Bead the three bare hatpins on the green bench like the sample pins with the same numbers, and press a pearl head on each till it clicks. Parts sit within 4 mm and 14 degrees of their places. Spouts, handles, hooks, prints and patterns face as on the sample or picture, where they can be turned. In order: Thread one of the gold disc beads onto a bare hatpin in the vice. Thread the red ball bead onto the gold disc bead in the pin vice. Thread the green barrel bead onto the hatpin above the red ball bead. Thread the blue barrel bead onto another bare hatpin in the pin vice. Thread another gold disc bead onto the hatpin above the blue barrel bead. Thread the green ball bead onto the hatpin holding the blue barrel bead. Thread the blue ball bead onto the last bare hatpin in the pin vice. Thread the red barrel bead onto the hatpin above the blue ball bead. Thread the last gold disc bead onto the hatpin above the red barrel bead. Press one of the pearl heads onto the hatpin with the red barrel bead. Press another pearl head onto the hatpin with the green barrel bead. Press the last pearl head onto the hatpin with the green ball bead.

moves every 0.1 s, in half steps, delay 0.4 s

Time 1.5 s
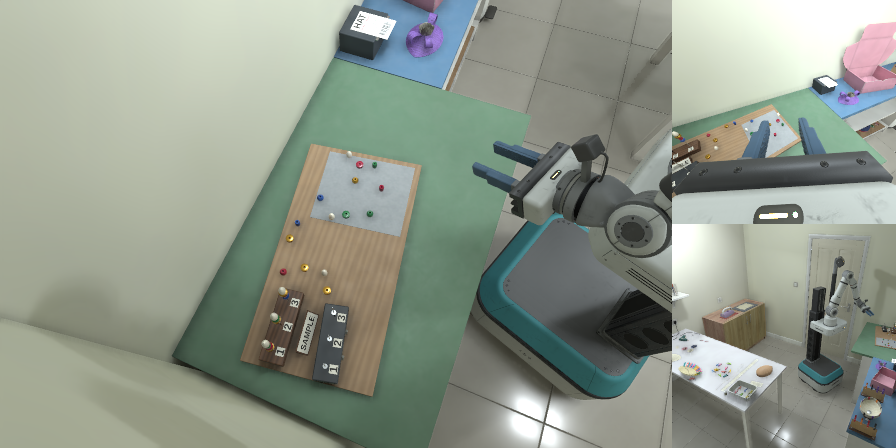C567 R548653341434543562567495574040e631549329

R458530438489472490500
R466524451493484495500
R478514469
R492506485
R498500498500500500500
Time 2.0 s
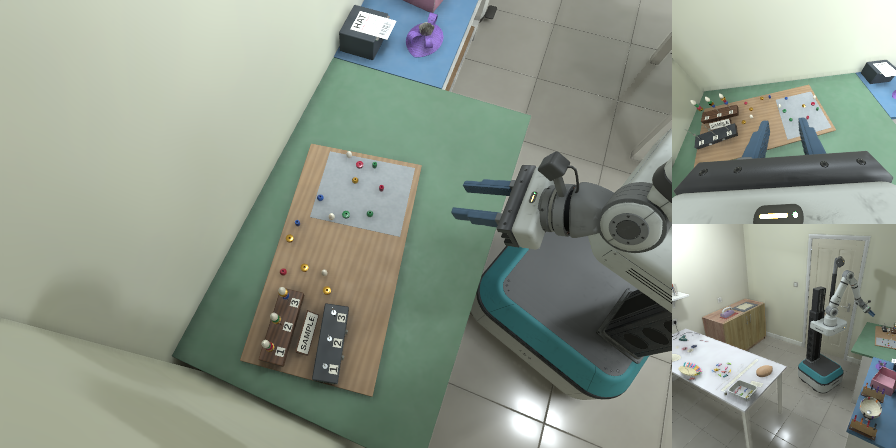C567 R538661326425556535541499591040e628550329

hold
hold
R480510499500500500495
R458520498500498500500
R428534498500496502500
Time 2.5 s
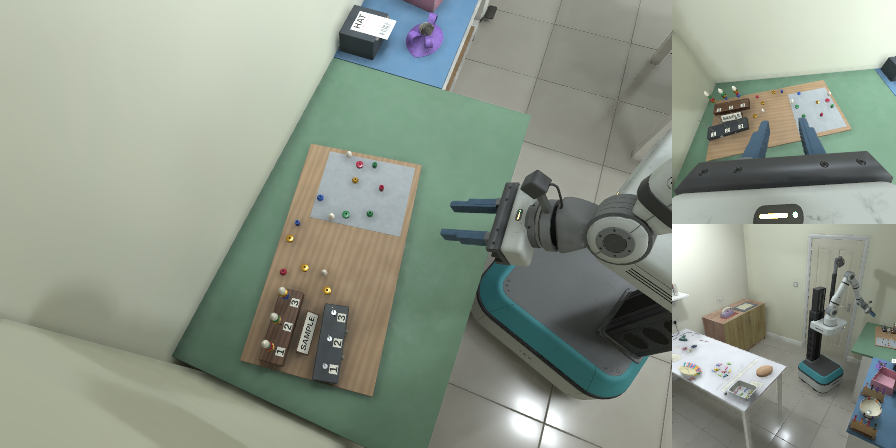C567 R535663322425557532539500592040e626551327

R412542496502494502500
R402546497502492502500
R398546494502492502500
R396542496499492504500
R396542496499492504500
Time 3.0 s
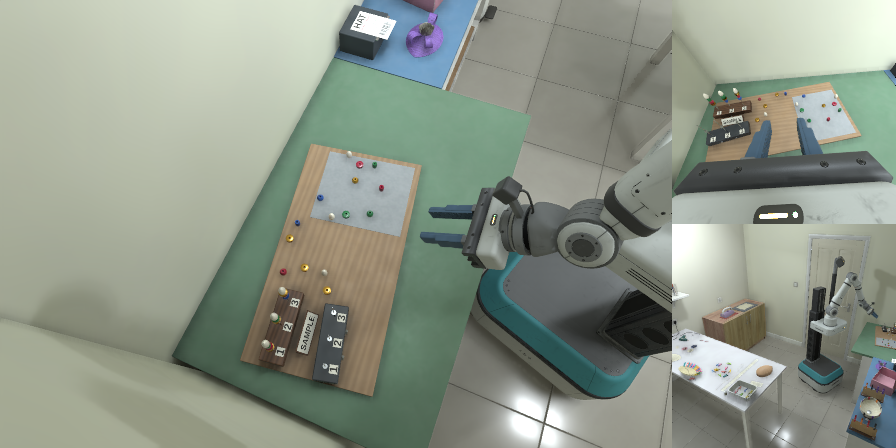C567 R523668322424557531537500593035e614557325

R393540498499492504500
R395540500502492502500
R405538499502492502500
R419538499
R439532500
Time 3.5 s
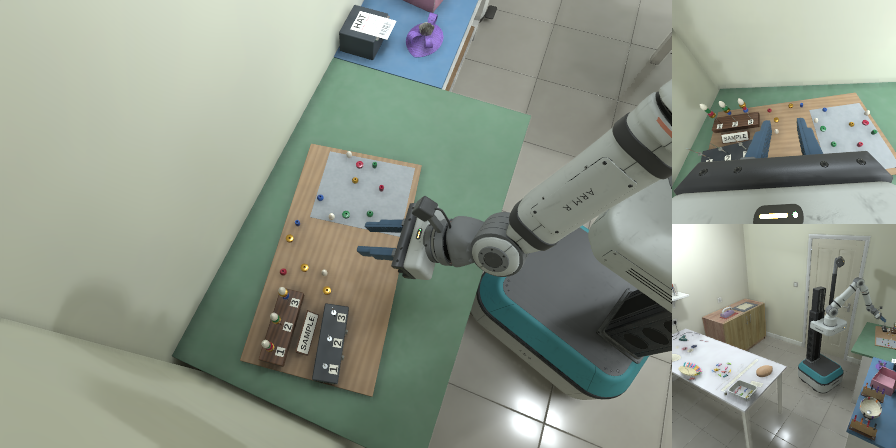C567 R497680321421555526531500595035e595571323

R458526500
R480514501
R494504499
hold
hold
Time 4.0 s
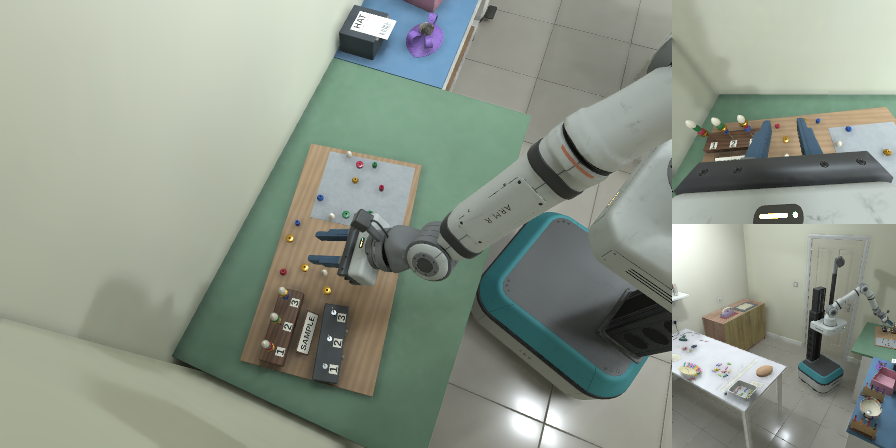C567 R478689322419554524528500596035e583585323

hold
R494524501
R490550503
R483578504
R483582504
R486570502
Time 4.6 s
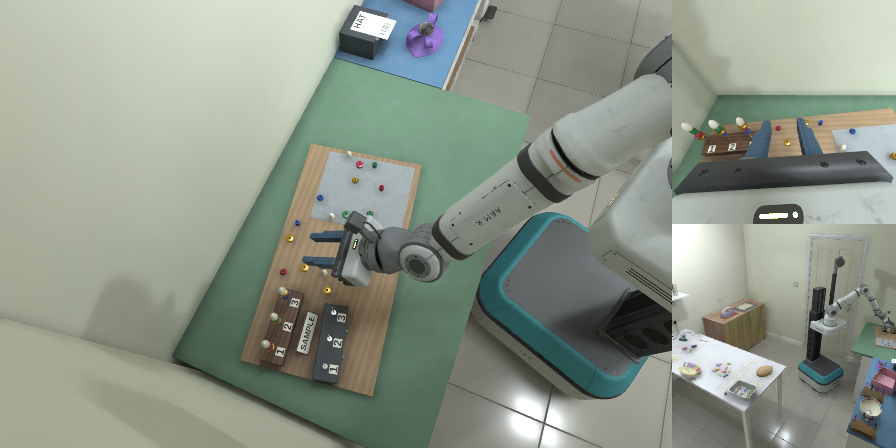C567 R477690321419554524528500596035e582586323

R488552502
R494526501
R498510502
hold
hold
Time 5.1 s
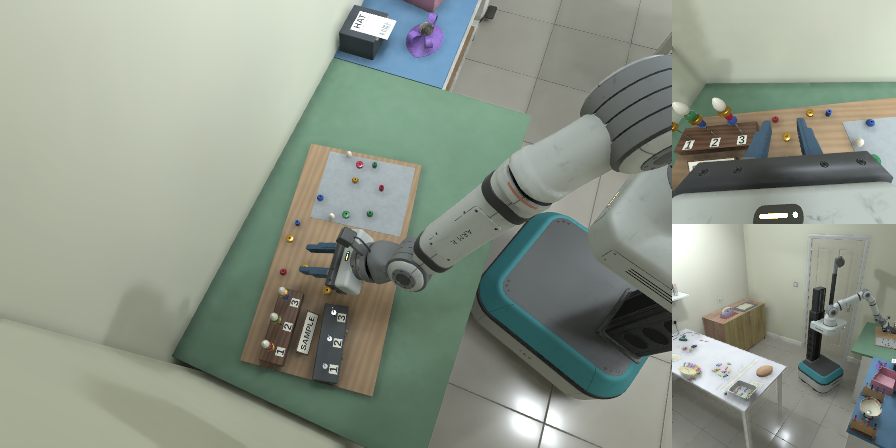C567 R473708322419554524528500596035e574600322

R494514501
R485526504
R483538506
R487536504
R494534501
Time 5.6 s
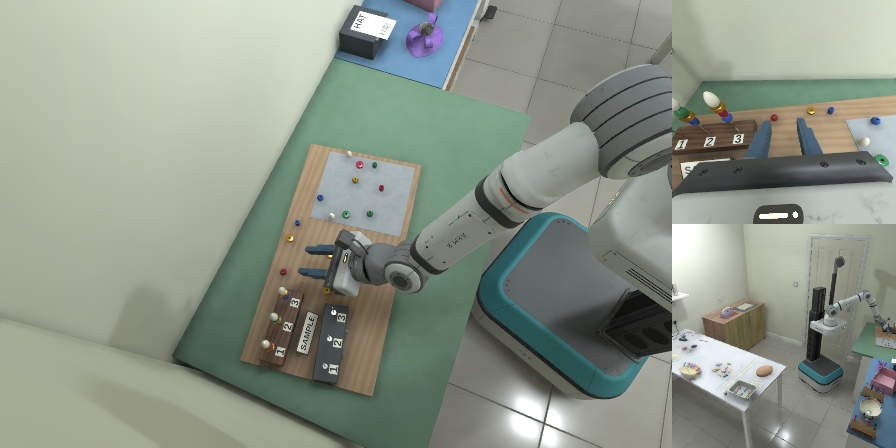C567 R473710322419554524528500596035e573602322

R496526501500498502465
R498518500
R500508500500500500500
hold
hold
